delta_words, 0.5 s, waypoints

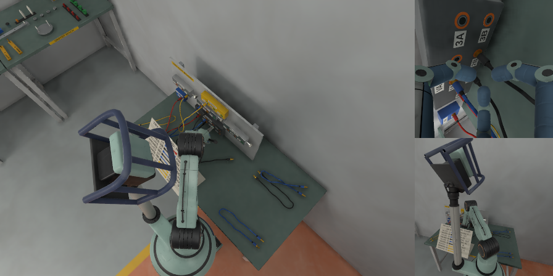R -25 1427 719, 32 68 66, -66 66 -36, 23, tips 0 -19 132, 17 10 132, -17 10 133. Base. Camera 2278, -2 90 43, 100 2 0

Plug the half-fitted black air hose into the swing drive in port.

R right 48 up 186 near 32 tipaway 3 ccw 11 tipright 24 open 1t500500501i500500500m500500500 B500500500
